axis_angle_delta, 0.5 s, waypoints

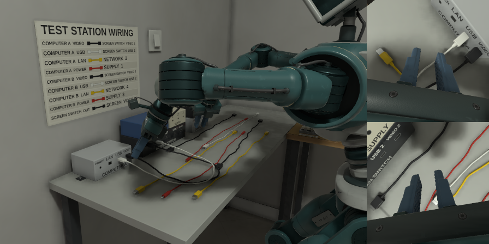R 516 -83 91, 41 -29 -87, -59 -81 0, 22. L 527 296 91, 40 31 -86, 61 -79 0, 24. Base. Camera -28 906 420, 51 -81 -27, -84 -54 1

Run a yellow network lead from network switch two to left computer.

right position: -4.4 -12.1 -0.3; rotation: -0.01 0.01 -1.00 31.9
left position: -4.5 1.9 -0.9; rotation: 0.00 0.01 1.00 29.7
base: 0.0 0.0 0.0
